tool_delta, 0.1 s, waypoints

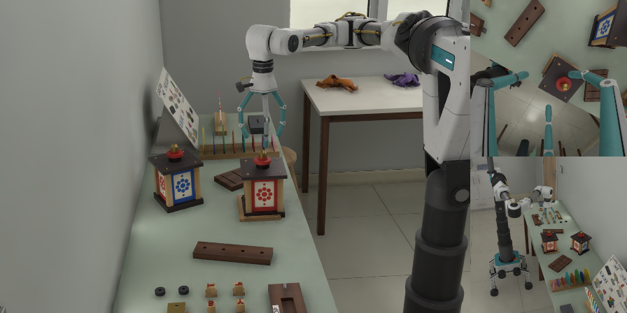R 68 593 1495, 0 100 0, -7 0 100, 97, tips 0 -55 200, 48 27 200, -48 27 200. Base. Camera 872, -1 40 92, 100 3 0

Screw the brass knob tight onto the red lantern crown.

R501479484500500500501t500500500i501500500m500500500 B500500500
